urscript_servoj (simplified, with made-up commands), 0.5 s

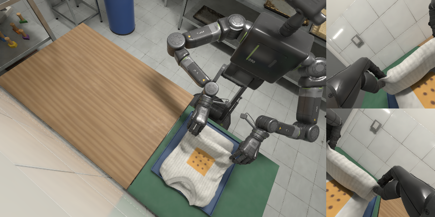R joints 77 42 -88 112 9 -61 82, 575 -100 178, 52 10 -85, 83 15 53, 1, tips 22 36 125, 22 54 127, 5 50 126, -12 47 121, -27 49 110. L joints 49 33 -53 111 5 -68 56, 581 114 177, 52 -6 -85, -85 8 -52, 2, tips 12 -34 125, 23 -49 125, 5 -53 127, -13 -48 122, -28 -49 110. Torso joints 315. Base. Camera 901 -188 945, -40 -14 -91, -54 84 11
right: servoj([1.3406, 0.7308, -1.5395, 1.9517, 0.1585, -1.0575, 1.4308])
right: rq_move(252)
right: set_thumb([0.022, 0.036, 0.125])
right: set_index([0.022, 0.054, 0.127])
right: set_middle([0.005, 0.050, 0.126])
right: set_ring([-0.012, 0.047, 0.121])
right: set_little([-0.027, 0.049, 0.110])
left: servoj([0.8569, 0.5835, -0.9201, 1.9377, 0.0800, -1.1809, 0.9828])
left: rq_move(249)
left: set_thumb([0.012, -0.034, 0.125])
left: set_index([0.023, -0.049, 0.125])
left: set_middle([0.005, -0.053, 0.127])
left: set_ring([-0.013, -0.048, 0.122])
left: set_little([-0.028, -0.049, 0.110])
set_torso([0.315])
set_base([0.000, 0.000, 0.0000])

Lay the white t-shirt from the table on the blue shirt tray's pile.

right: servoj([1.2631, 0.7526, -1.5544, 2.0253, 0.0583, -1.1037, 1.4795])
right: rq_move(255)
right: set_thumb([0.018, 0.064, 0.113])
right: set_index([0.019, 0.034, 0.118])
right: set_middle([0.005, 0.042, 0.121])
left: servoj([0.7737, 0.6222, -0.9504, 2.0132, -0.0122, -1.1816, 1.0446])
left: rq_move(254)
left: set_thumb([0.018, -0.062, 0.113])
left: set_index([0.019, -0.033, 0.118])
left: set_middle([0.005, -0.042, 0.122])
left: set_ring([-0.012, -0.046, 0.122])
set_base([0.000, 0.000, -0.0003])
